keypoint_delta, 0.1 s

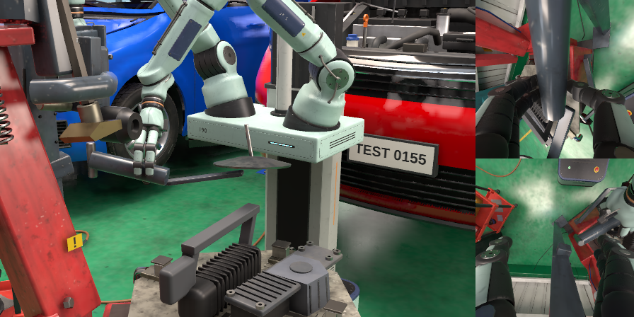R -436 235 1504, 0 100 0, 80 0 -61, 152, tips 0 -92 177, 15 90 178, -15 90 178. L -241 447 1378, -5 82 -56, -5 56 83, 41, tips 0 31 176, 15 -31 179, -15 -34 180. Camera 1337, 0 28 96, 100 0 0

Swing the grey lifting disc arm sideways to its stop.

R500500501 L502486510500512517502490485t500513500i500489498m500492498
